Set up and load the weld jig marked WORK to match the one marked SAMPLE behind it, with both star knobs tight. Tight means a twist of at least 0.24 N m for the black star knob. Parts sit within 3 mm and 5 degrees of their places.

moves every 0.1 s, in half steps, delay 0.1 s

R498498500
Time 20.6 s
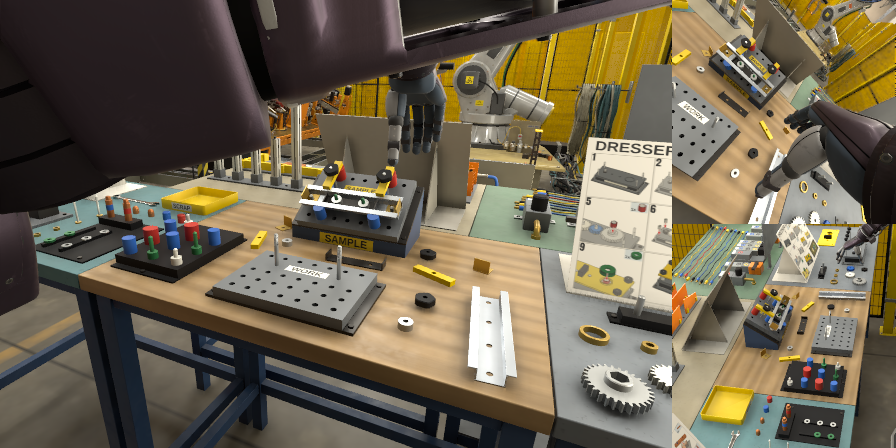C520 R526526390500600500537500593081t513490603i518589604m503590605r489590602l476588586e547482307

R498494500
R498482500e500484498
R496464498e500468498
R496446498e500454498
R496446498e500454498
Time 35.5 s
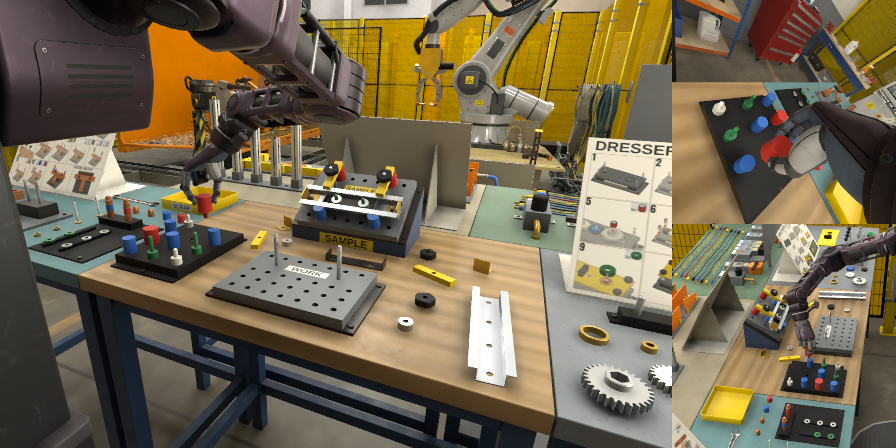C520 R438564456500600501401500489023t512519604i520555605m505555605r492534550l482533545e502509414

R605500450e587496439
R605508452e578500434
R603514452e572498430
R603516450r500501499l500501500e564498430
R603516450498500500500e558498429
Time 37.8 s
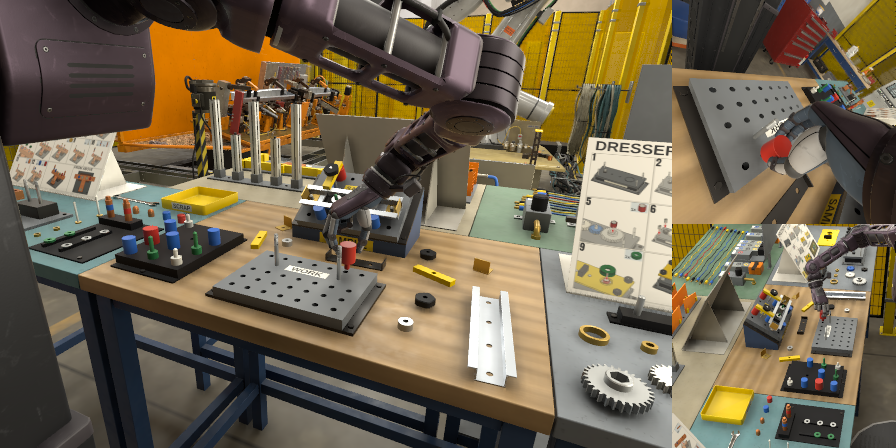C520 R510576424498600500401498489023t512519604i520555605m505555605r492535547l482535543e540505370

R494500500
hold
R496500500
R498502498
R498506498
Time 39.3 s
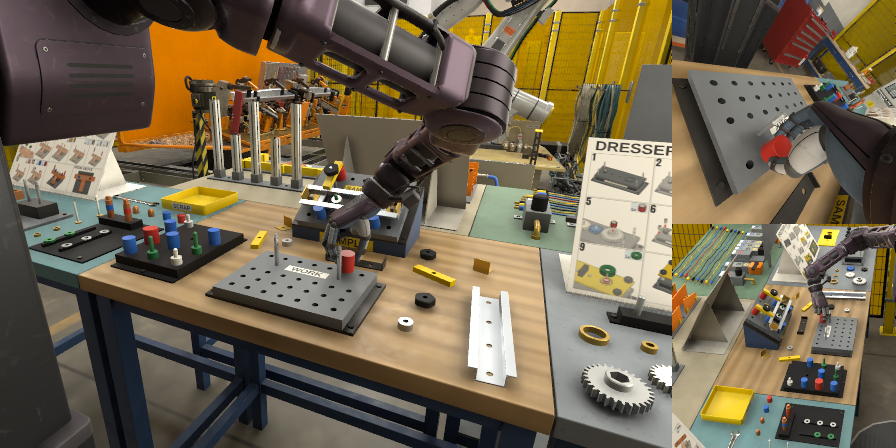C520 R509581424497600500401497489023t512519604i520555605m505555605r492535547l482535543e539508371

hold
hold
hold
R498500500t500507499i499496499m500496499
Rt501500500i500499500m500499500
Rt500498500i500502500m500502500
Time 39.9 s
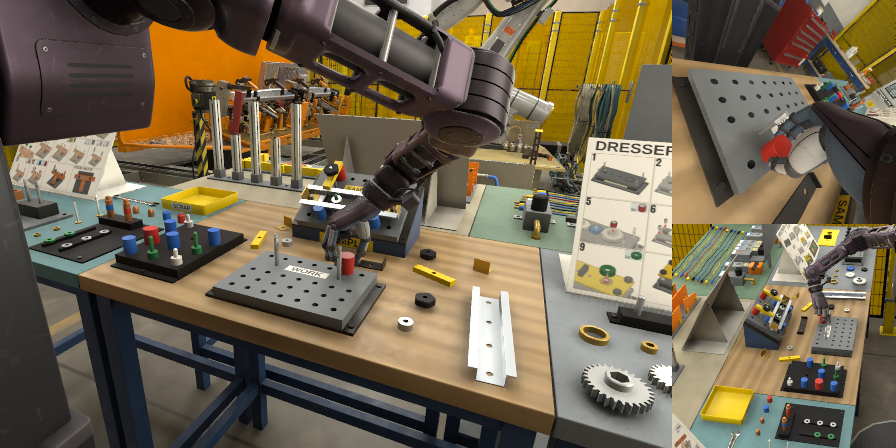C520 R509582424497600500401497489023t512519604i520555605m505555605r492535547l482535543e539508371

Rt500496500i500504500m500504500
Rt500492500i500510500m500511499r500500501l500500501
Rt500494500r500498503l500499503
Rt500498500m500506500r500499505
Rl500498504
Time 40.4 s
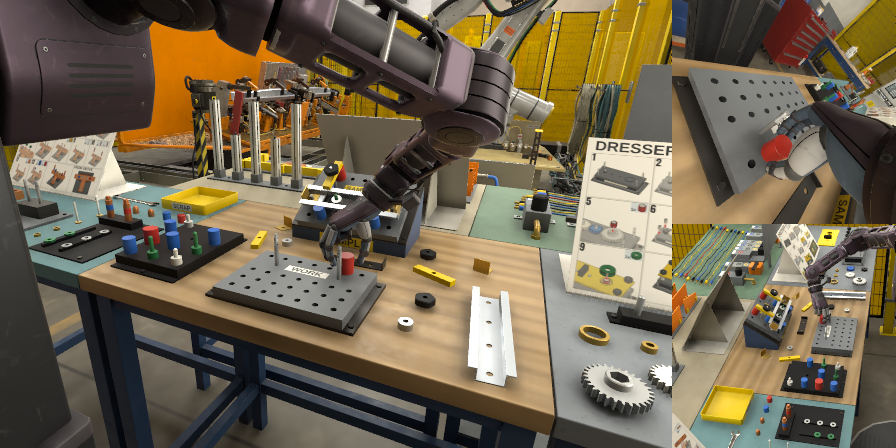C520 R509582424497600500401497489040t512512604i520564605m505565605r492535548l482535544e539509371

Rt501501500r500500502l500500503
Rr500500502
R496488498l500500501
R496470500r500500502
R484448503r500500502l501499502
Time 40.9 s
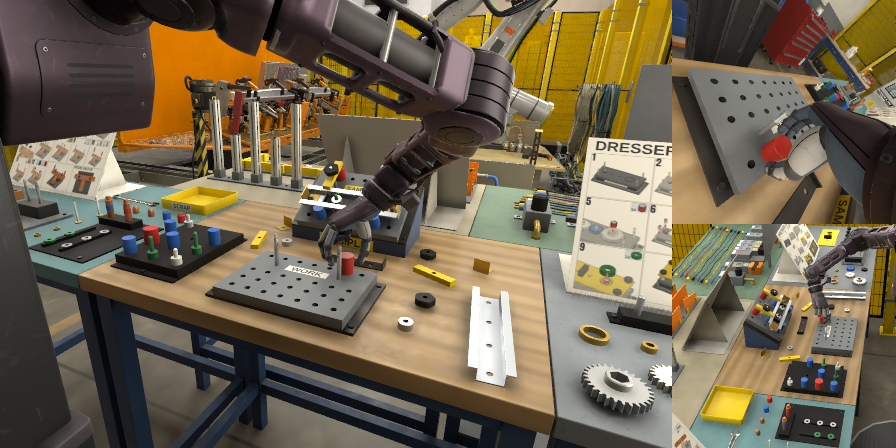C520 R509582424497600500401497489041t513513604i520566605m505567605r492534553l482534548e539508371

R463434510
R435436518
R409450525e494486534
R392470530e485496549
R386486532
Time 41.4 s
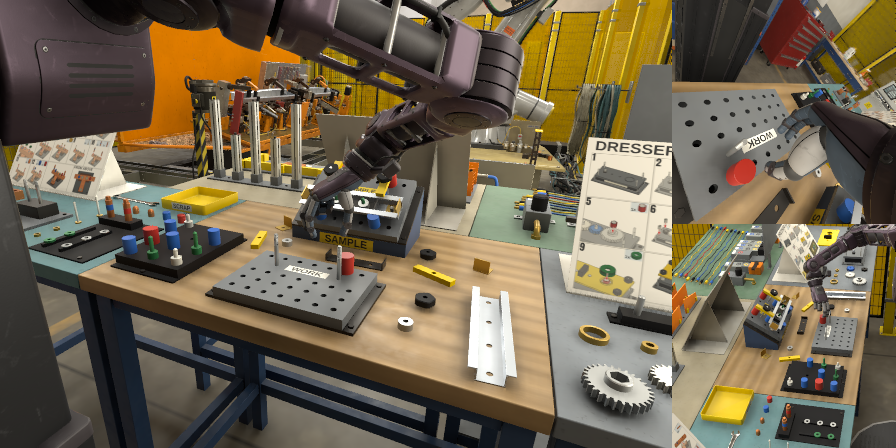C520 R499568427497600500401497489041t513513604i520566605m505566605r492534555l482533550e540504373

R386496534500500500500
R386500534500500498500
R386502532
R384502533e446514571
R384502533e442510569
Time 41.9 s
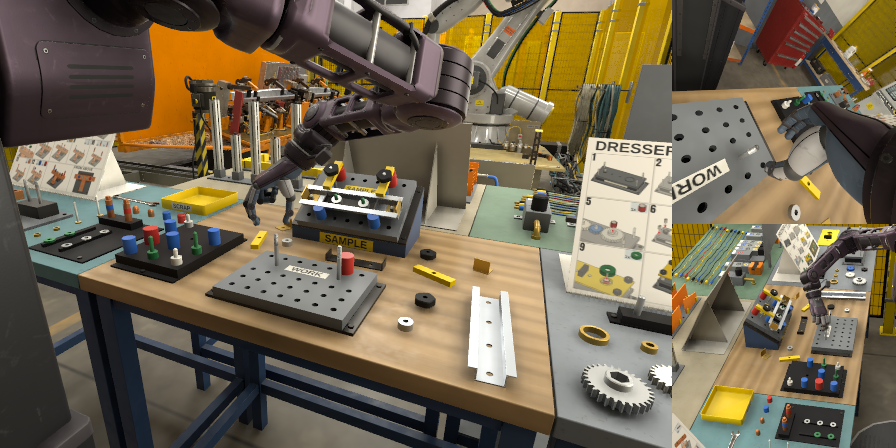C520 R471567435498600500401498489041t513513604i520566605m505566605r492534555l482533550e531507389

R384500533e434510570
R384500533e428510568
R386500532502500498500
R388502532
R386500532
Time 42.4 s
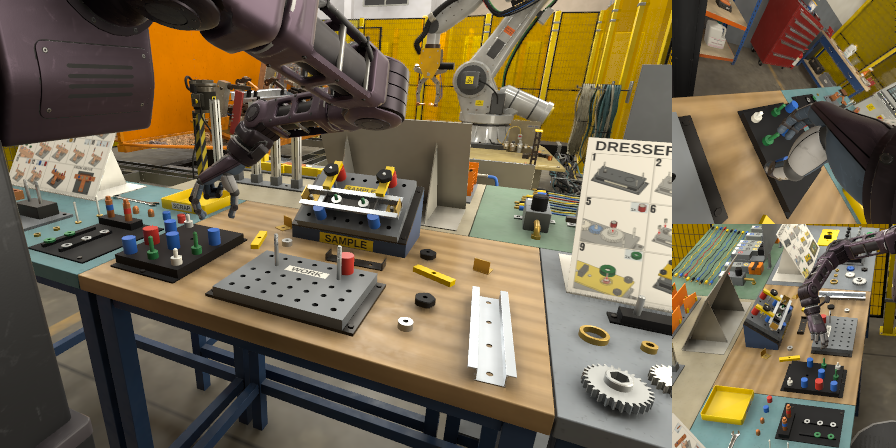C520 R444567444499600499401499489041t513513604i520566605m505566605r492534555l482533550e515509406

R384502533
R384504533e396504546
R390518532e392518532
R399536530502502498500e391532514
R425552520
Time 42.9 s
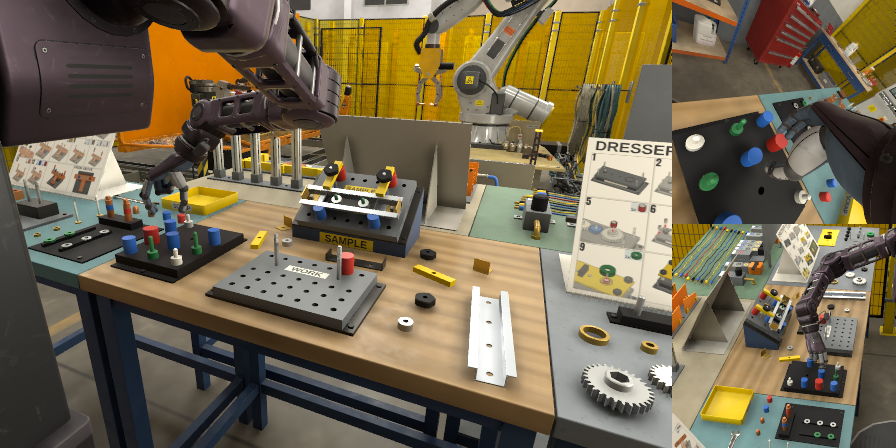C520 R416569452499600500401499489041t513513604i520566605m505566605r492534555l482533550e491512418

R457558510
R484554503
R496538500
R500522500
hold
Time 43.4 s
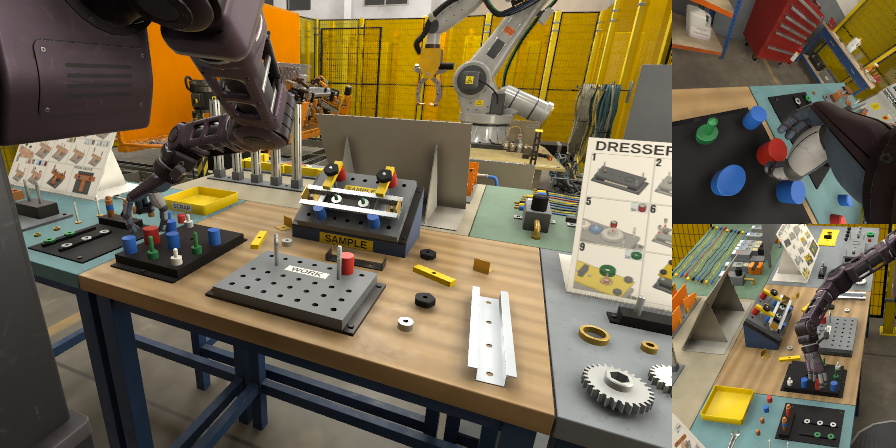C520 R406581455500600500401500490041t513513604i520566605m505566605r492534555l482533550e475519417

hold
hold
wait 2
R502500498
R506502498
hold
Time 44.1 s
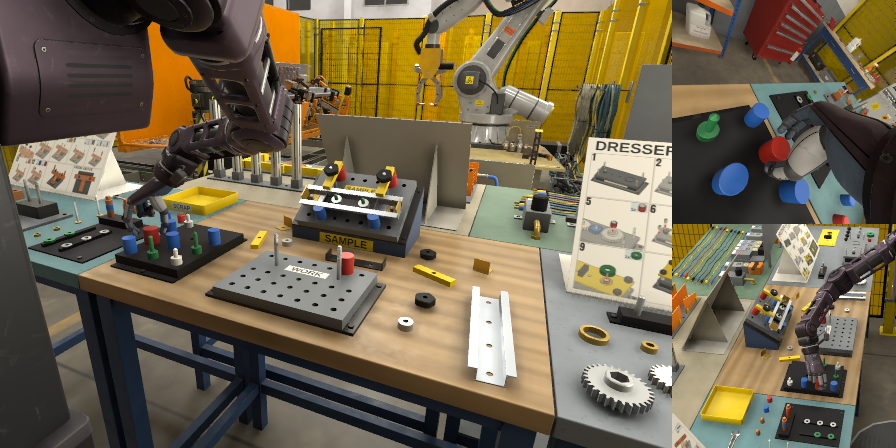C520 R406582455500600500401500490041t513513604i520566605m505566605r492534555l482533550e475520416

hold
hold
Rt500505500i500495500m500495500
hold
Ri500495500m500495500
Rt500504500i499495500m500495500
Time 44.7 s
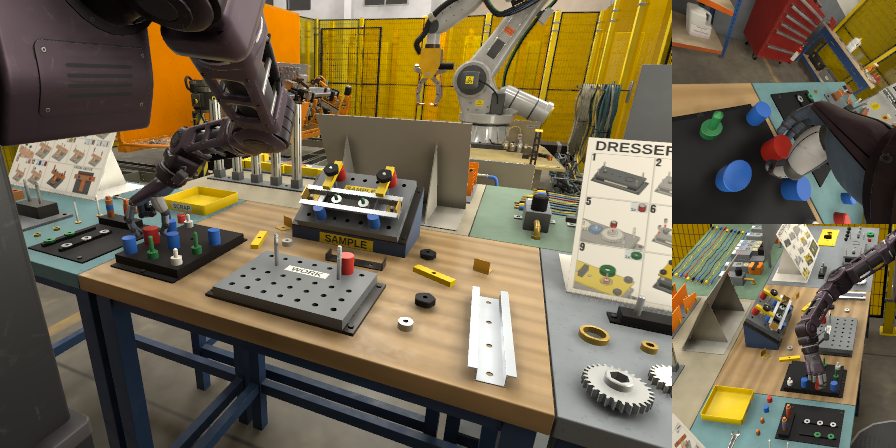C520 R407582455500600500401500490034t513516604i520563605m505563605r492534555l482533550e476520416

Ri500495500m500495500
Rt500503500i500495500m500495500
Rt500504500i500495500m500495500
Rt500502500i499499500m500499500
Rt500508498i499497499m500497498r500500499l500500499
Rt501515496i499494498m500494497r500500497l500500498
R500496498t501516496i499492498m500493497
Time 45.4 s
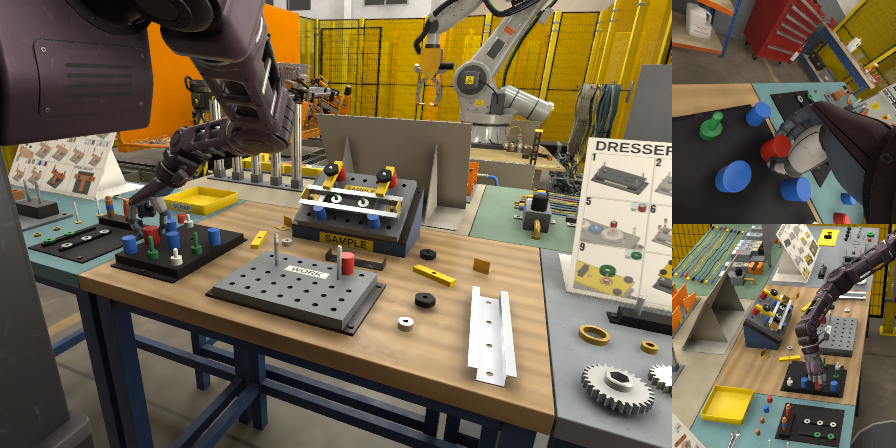C520 R407582455500600500401500490025t513519604i520557606m505557606r492534555l482533550e476520416

R500478498t501516496i499491498m500491497l501500498
R502454498r500500498l501500498
R518426495r500500498
R537412490r500500498l500500498
R569424482e590460499
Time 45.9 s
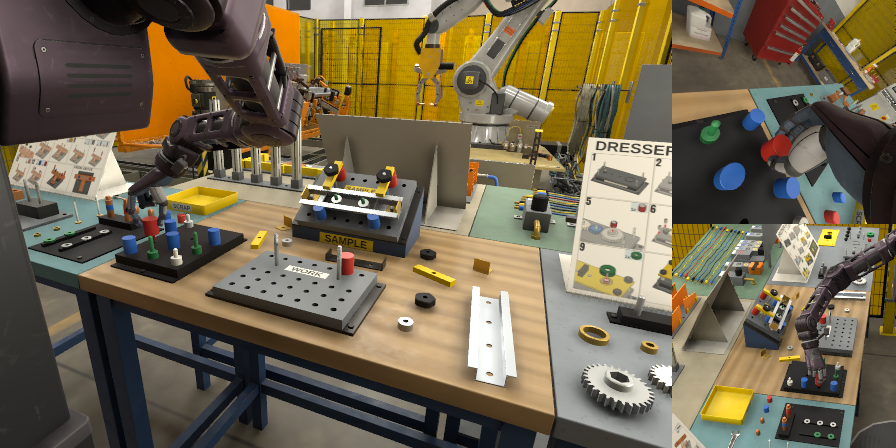C520 R408575455500600500401500490023t513520604i520556605m505556605r492534551l483533547e480517418

R595450475498498502500r499500498l500500498e603470484
R612478470
R618496467
R618510467r500501498l500501499
R616518469
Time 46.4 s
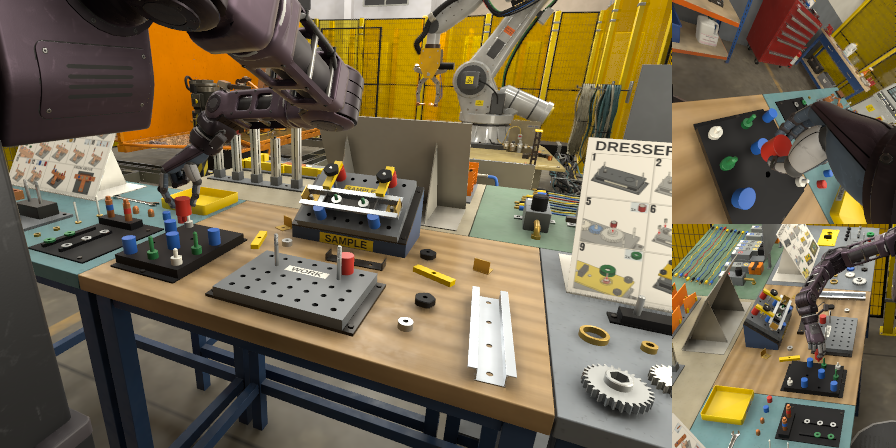C520 R430564449499600500401499489023t513520604i520556605m505556605r491534549l482533545e504511412

R616522469e579502438
R616522469e573498436
R614522470498500502500r500501499l500501499e565496436
R613522472
R605520474
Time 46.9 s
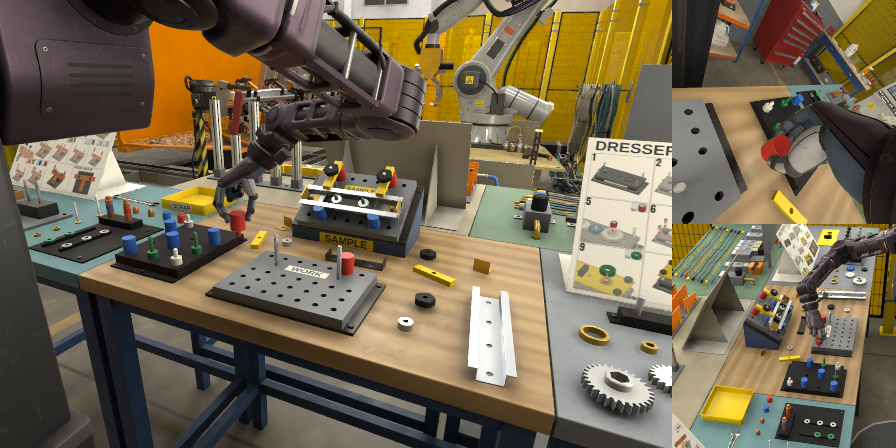C520 R459569442498600500401498489023t513520604i520556605m505556605r492535547l482534544e523512397

R591520475
R565518482
R543518488
R520516495
R506512498
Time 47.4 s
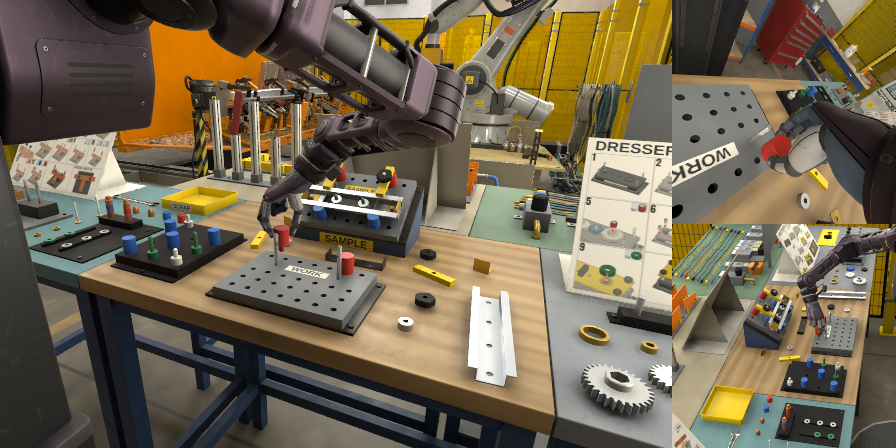C520 R479574437498600500401498489023t513520604i520556605m505556605r492535547l482535543e531512386

hold
hold
R498498498
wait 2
R498500500
R496502502
